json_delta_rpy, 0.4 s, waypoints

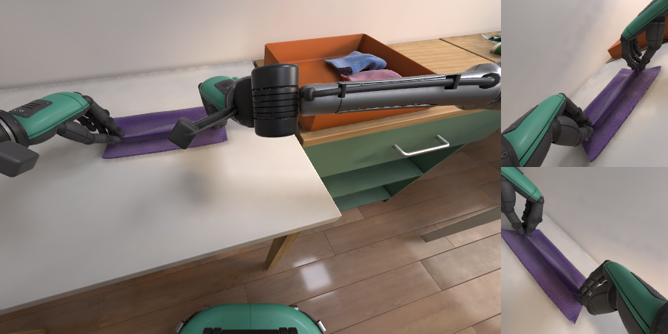R 557 77 834, 34 21 -92, 77 49 40, 0, tips 15 40 124, 16 57 126, 4 53 126, -13 48 122, -27 50 109. L 515 278 834, 39 -10 -91, -89 20 -41, 0, tips 17 -39 125, 21 -53 126, 3 -50 127, -13 -46 121, -27 -49 109. Base. Head 0 32. Camera 245 0 1087, 59 0 -80, 0 -100 0

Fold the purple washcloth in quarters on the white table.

{"right": {"position": {"x": -7.6, "y": -2.1, "z": -3.9}, "rotation": {"roll": 0.9, "pitch": -1.7, "yaw": -0.1}, "thumb": {"thumb_x": 4.8, "thumb_y": 33.8, "thumb_z": -18.1}, "index": {"index_x": 3.2, "index_y": -19.8, "index_z": -8.7}, "middle": {"middle_x": 0.8, "middle_y": -11.4, "middle_z": -6.2}}, "left": {"position": {"x": -7.4, "y": -0.3, "z": -4.0}, "rotation": {"roll": -0.4, "pitch": -2.2, "yaw": 0.0}, "thumb": {"thumb_x": 2.9, "thumb_y": -38.3, "thumb_z": -20.0}, "index": {"index_x": -2.8, "index_y": 23.7, "index_z": -11.2}, "middle": {"middle_x": 1.2, "middle_y": 12.5, "middle_z": -6.7}, "ring": {"ring_x": 0.0, "ring_y": 0.1, "ring_z": 0.0}, "little": {"little_x": -0.3, "little_y": -0.2, "little_z": 0.0}}}
